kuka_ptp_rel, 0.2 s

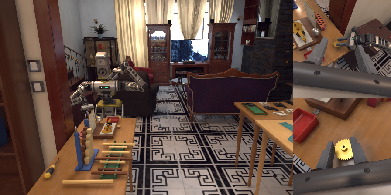R joints 58 31 -53 100 -129 58 16, 579 -36 836, 62 54 -57, 66 -75 0, 34. L joints 95 45 -35 110 -89 88 23, 432 129 1148, 61 -61 -50, -70 -71 1, 59. Torso joints 232. Base. Camera 2388 464 1553, -96 0 -29, 0 100 -2

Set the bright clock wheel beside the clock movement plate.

R: PTP_REL {A1 -0.94, A2 -0.64, A3 -0.55, A4 -1.25, A5 -0.93, A6 -1.44, A7 -0.47}
